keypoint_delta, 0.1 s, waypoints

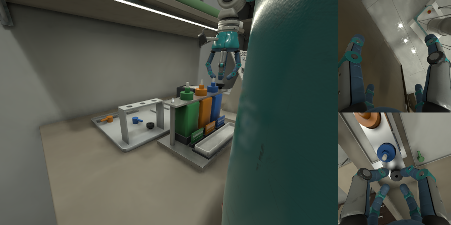R 175 45 472, -1 100 0, 41 0 91, 33, tips 0 -23 123, 23 0 123, 0 23 123, -23 0 123. L -445 -55 -292, 0 100 0, 51 0 86, 126, tips 0 73 123, 73 0 123, 0 -73 123, -73 0 123. Base. Head -60 20. Camera 222, 0 35 94, 100 0 0

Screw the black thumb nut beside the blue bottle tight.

R502506503526499500474499500t500500500i500500500m500500500r500500500 L499501500500499500501499500 B499500500 E502500
